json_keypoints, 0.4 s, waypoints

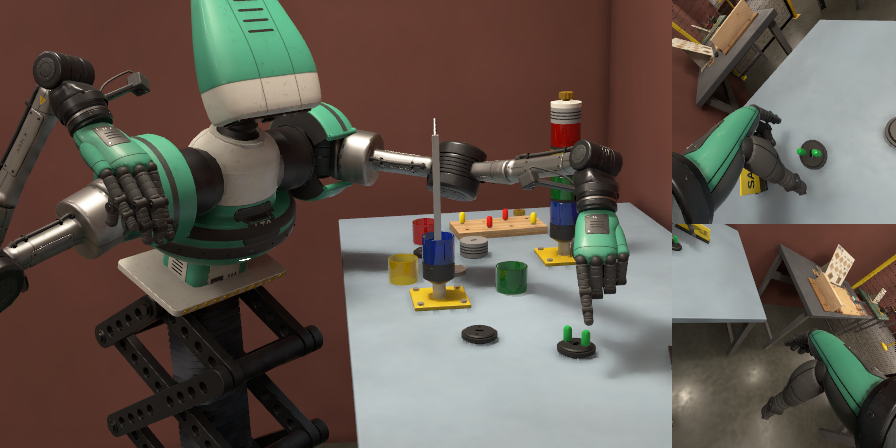R 379 -400 280, 0 0 -100, 100 0 0, 96, tips 15 -12 123, 21 106 124, 4 106 125, -13 107 122, -28 104 102. L 744 127 85, -1 2 -100, -51 86 2, 72, tips 15 12 123, 15 -106 124, 6 -44 74, -10 -40 66, -22 -39 60. Base. Camera 1347 -1037 580, -67 70 -27, 73 68 -6
{"right": {"points": [379.7, -400.3, 399.7, 321.2, -400.1, 279.9, 437.2, -400.0, 279.5], "thumb": [14.9, -12.1, 123.0], "index": [21.1, 105.7, 124.2], "middle": [4.0, 106.3, 125.3], "ring": [-12.5, 106.7, 121.6], "little": [-28.2, 104.4, 102.2]}, "left": {"points": [745.2, 124.3, 204.9, 720.7, 166.0, 85.9, 767.6, 87.1, 84.0], "thumb": [14.8, 12.0, 123.0], "index": [15.1, -105.8, 123.6], "middle": [6.3, -43.8, 74.4], "ring": [-9.9, -40.4, 66.3], "little": [-21.5, -38.7, 59.9]}, "base": [0.0, 0.0, 0.000]}

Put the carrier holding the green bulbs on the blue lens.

{"right": {"points": [379.8, -400.2, 399.7, 321.4, -400.1, 279.9, 437.4, -400.0, 279.5], "thumb": [14.9, -12.0, 123.1], "index": [21.1, 105.6, 124.3], "ring": [-12.6, 106.7, 121.6]}, "left": {"points": [749.9, 131.6, 205.6, 717.3, 157.3, 86.7, 767.1, 99.4, 85.0], "thumb": [14.9, 1.8, 124.6], "index": [15.1, -94.8, 125.6], "middle": [6.2, -43.4, 74.3], "ring": [-9.9, -40.5, 66.0], "little": [-21.3, -39.1, 59.8]}, "base": [0.3, -0.1, 0.000]}
